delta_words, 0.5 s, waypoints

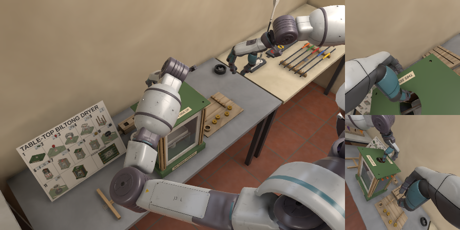R 283 831 981, -7 100 2, -94 -7 33, 16, tips 21 39 153, 29 76 154, 5 76 154. L -53 928 930, 0 100 -1, 64 0 -77, 63, tips 21 -15 153, 30 -99 155, 6 -99 154. Base. Camera 1241, 0 75 66, 100 0 0

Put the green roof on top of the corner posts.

R right 0 open 1t500500500m500501500 L right 2 down 6 near 1 tipnear 1 cw 1 tipright 1 close 14t502469495i500520497m500511498 B500500500
